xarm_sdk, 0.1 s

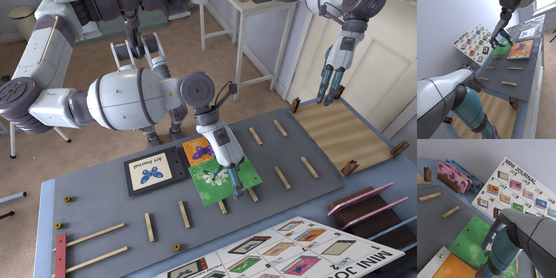R 846 68 871, 1 0 -100, 100 4 1, 77, tips 16 -4 153, 29 47 140, 7 140 153. L 733 490 941, -1 0 -100, -72 69 0, 119, tips 22 14 152, 30 -130 154, 6 -130 154. Base. Camera 1129 -100 1449, -56 23 -80, 41 91 -3
right.set_servo_cartesian([845.7, 67.6, 871.1, 179.5, 0.1, 92.3])
right.set_gripper_position(553)
right.move_thumb(16.1, -4.0, 152.8)
right.move_index(29.3, 47.4, 139.9)
right.move_middle(7.4, 140.2, 153.2)
left.set_servo_cartesian([732.6, 490.2, 941.1, 179.8, -0.3, -133.9])
left.set_gripper_position(850)
left.move_thumb(21.5, 13.6, 151.9)
left.move_index(29.9, -129.6, 153.6)
left.move_middle(5.8, -130.1, 154.5)
base.move(0.0, 0.0, 0.0)

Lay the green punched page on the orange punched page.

right.set_servo_cartesian([791.4, 53.0, 870.9, 180.1, 0.2, 92.8])
right.set_gripper_position(442)
right.move_thumb(15.4, 12.7, 154.1)
right.move_index(29.4, 48.0, 140.5)
right.move_middle(7.9, 122.1, 156.7)
left.set_servo_cartesian([732.5, 489.9, 941.3, 179.8, -0.2, -133.9])
base.move(0.1, -0.1, 0.0)
